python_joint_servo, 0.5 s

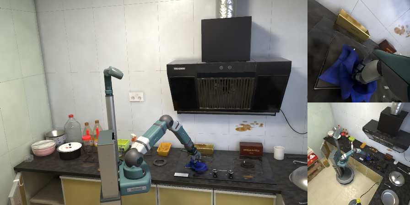R joints -37 57 85 1 0, 585 412 32, 1 0 -100, 80 60 1, 0, tips 16 36 125, 22 50 126, 4 49 124. Torso joints 605. Base. Camera -8 -1489 1041, 13 96 -23, 99 -15 -5
arm.servo_j([-0.643, 0.990, 1.483, 0.013, -0.007])
arm.gripper.move(0.000)
arm.move_thumb(0.016, 0.036, 0.125)
arm.move_index(0.022, 0.050, 0.126)
arm.move_middle(0.004, 0.049, 0.124)
torso.move(0.605)
base.move(0.000, 0.000, 0.000)

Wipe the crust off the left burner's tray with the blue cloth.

arm.servo_j([-0.653, 0.992, 1.514, -0.003, -0.001])
arm.move_thumb(0.019, 0.068, 0.110)
arm.move_index(0.018, 0.029, 0.115)
arm.move_middle(0.005, 0.041, 0.120)
base.move(0.000, 0.000, 0.001)
